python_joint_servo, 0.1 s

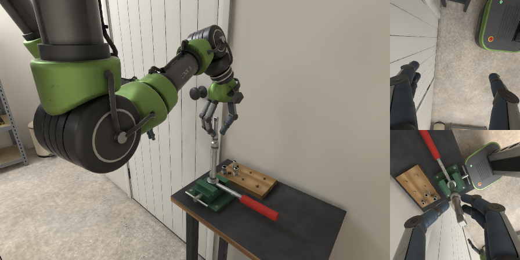R joints -7 -8 120 -18 -84 -149, 438 -200 233, -10 5 -99, -89 44 11, 21, tips 0 -19 145, 12 19 147, -12 19 146. L joints 0 17 57 0 -114 0, 477 221 44, 0 0 -100, -100 0 0, 126, tips 0 75 145, 12 -74 147, -12 -74 147. Torso joints 763. Base. Camera -61 -494 485, 73 55 -40, 61 -80 1
right.servo_j([-0.129, -0.137, 2.100, -0.315, -1.460, -2.593])
right.gripper.move(0.021)
right.move_thumb(0.000, -0.019, 0.145)
right.move_index(0.012, 0.019, 0.147)
right.move_middle(-0.012, 0.019, 0.146)
left.servo_j([0.001, 0.302, 0.991, 0.001, -1.992, -0.001])
left.gripper.move(0.126)
left.move_thumb(0.000, 0.075, 0.145)
left.move_index(0.012, -0.074, 0.147)
left.move_middle(-0.012, -0.074, 0.147)
torso.move(0.763)
base.move(0.000, 0.000, 0.000)

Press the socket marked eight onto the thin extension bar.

right.servo_j([-0.130, -0.085, 2.195, -0.320, -1.605, -2.627])
right.move_index(0.012, 0.018, 0.147)
